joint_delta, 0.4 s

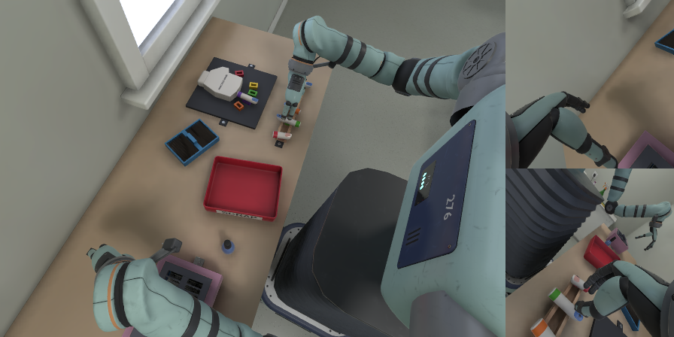R joints 12 42 -4 108 119 -117 -29, 360 -270 878, 1 0 -100, -8 100 0, 24, tips 13 21 104, 17 58 105, 3 57 105. L joints 25 12 8 115 53 -122 46, 490 269 950, -1 0 -100, -100 0 1, 81, tips 13 10 103, 18 -89 104, 3 -90 105. Torso joints 292. Base. Camera 268 227 1513, 15 -40 -90, -90 -44 5

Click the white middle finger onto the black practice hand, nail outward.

R498496499485499499485501t500500500i500500500 B500500500
